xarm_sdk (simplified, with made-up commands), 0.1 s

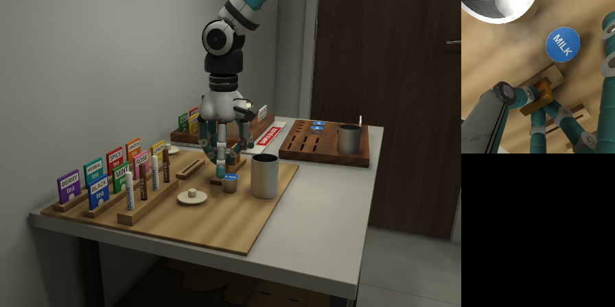R 651 -8 858, 0 0 -100, 100 2 0, 10, tips 0 -13 147, 100 -32 139, 8 10 147, -7 10 147, -99 -32 141. Base. Camera 329 819 1174, 33 -89 -33, -94 -35 1
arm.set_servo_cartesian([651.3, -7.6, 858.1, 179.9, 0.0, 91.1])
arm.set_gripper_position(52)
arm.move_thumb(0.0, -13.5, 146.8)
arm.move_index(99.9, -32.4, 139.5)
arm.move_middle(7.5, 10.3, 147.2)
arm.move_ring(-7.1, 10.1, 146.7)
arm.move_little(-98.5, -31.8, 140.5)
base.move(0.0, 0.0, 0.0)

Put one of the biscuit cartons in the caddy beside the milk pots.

arm.set_servo_cartesian([651.8, -9.0, 858.1, 179.9, 0.0, 91.1])
arm.set_gripper_position(0)
arm.move_thumb(0.0, -5.7, 142.8)
arm.move_index(94.6, -30.9, 143.0)
arm.move_middle(4.8, 5.0, 143.3)
arm.move_ring(-4.4, 4.7, 142.9)
arm.move_little(-93.6, -30.8, 143.5)
base.move(-0.1, -0.1, 0.0)
